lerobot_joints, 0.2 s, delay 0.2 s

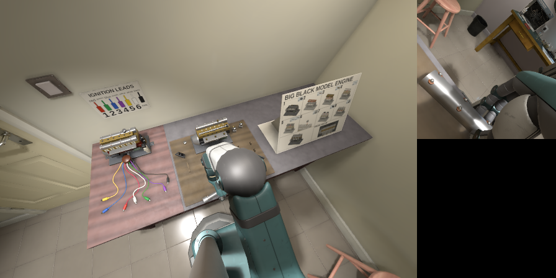R joints -92 54 104 59 171, 59 349 900, -10 -2 -99, 16 -99 0, 19, tips 15 29 124, 24 63 125, 6 63 125. Torso joints 774. Base. Head 71 60. Camera -38 236 1709, 17 47 -87, 94 -33 0
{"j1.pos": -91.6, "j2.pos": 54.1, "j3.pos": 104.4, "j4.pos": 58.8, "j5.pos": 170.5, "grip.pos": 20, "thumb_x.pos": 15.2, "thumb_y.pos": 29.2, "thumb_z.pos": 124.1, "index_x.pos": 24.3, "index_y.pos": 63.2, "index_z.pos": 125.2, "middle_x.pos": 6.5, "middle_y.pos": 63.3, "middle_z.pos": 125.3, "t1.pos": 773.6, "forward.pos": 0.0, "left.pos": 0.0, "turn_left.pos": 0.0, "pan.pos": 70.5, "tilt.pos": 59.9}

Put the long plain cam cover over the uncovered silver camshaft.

{"j1.pos": -91.6, "j2.pos": 53.5, "j3.pos": 104.7, "j4.pos": 59.1, "j5.pos": 170.5, "grip.pos": 4, "thumb_x.pos": 15.2, "thumb_y.pos": 34.4, "thumb_z.pos": 123.4, "index_x.pos": 23.9, "index_y.pos": 60.2, "index_z.pos": 124.4, "middle_x.pos": 6.4, "middle_y.pos": 61.2, "middle_z.pos": 124.7, "t1.pos": 773.7, "forward.pos": -0.1, "left.pos": 0.0, "turn_left.pos": 0.0, "pan.pos": 70.4, "tilt.pos": 59.9}
